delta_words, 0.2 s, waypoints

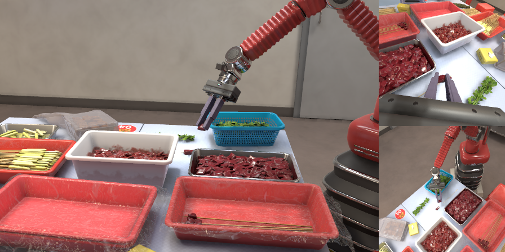R 59 500 1456, -46 76 -46, -71 -1 70, 21. Camera 613, 1 33 94, 100 -2 0

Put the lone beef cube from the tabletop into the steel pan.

R right 14 up 3 near 57 tipnear 1 ccw 3 close 2
